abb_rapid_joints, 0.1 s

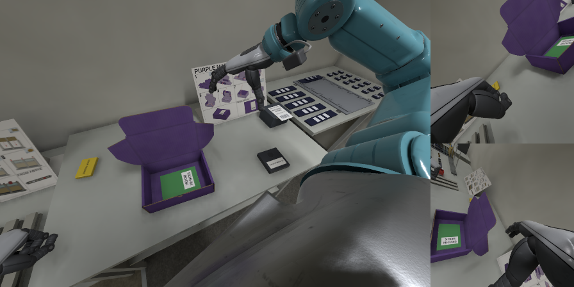R joints 124 92 -85 139 95 -76 30, 368 -305 337, 4 2 -100, 94 35 4, 96, tips 16 -26 115, 21 119 116, 4 119 117. L joints 8 63 -13 137 44 -60 26, 416 251 128, 12 -6 -99, -90 41 -14, 0, tips 34 -64 102, 21 -42 64, 5 -40 64. Torso joints 288. Base. Head -39 50. Camera 136 -48 559, 50 -40 -77, -63 -78 0
T_ROB_R: MoveAbsJ [124.5,91.8,-84.9,138.6,94.7,-76.1,29.9], vmax, fine, tool0;
T_ROB_R: g_MoveTo 96.0;
T_ROB_R: Set_thumb [15.7,-25.5,115.2];
T_ROB_R: Set_index [21.1,119.3,115.5];
T_ROB_R: Set_middle [3.9,119.5,117.0];
T_ROB_L: MoveAbsJ [8.1,62.5,-12.7,137.1,44.2,-60.3,25.8], vmax, fine, tool0;
T_ROB_L: g_MoveTo 0.0;
T_ROB_L: Set_thumb [34.4,-64.2,102.3];
T_ROB_L: Set_index [21.0,-42.2,63.8];
T_ROB_L: Set_middle [5.4,-40.0,63.8];
Set_torso [288.4];
Set_base [0.0,0.0,0.0];
Set_head [-38.9,50.0];

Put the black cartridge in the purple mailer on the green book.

T_ROB_R: MoveAbsJ [127.2,104.8,-87.0,138.3,102.7,-77.4,10.4], vmax, fine, tool0;
T_ROB_R: Set_thumb [15.6,-25.7,115.1];
T_ROB_R: Set_index [21.1,119.4,115.5];
T_ROB_R: Set_middle [3.9,119.5,116.7];
T_ROB_L: MoveAbsJ [8.3,62.5,-12.7,137.2,44.2,-60.5,25.9], vmax, fine, tool0;
T_ROB_L: Set_thumb [34.4,-65.0,101.7];
T_ROB_L: Set_index [21.0,-42.1,63.9];
T_ROB_L: Set_middle [5.4,-40.1,63.7];
Set_base [-0.1,0.1,0.0];
Set_head [-38.7,50.0];
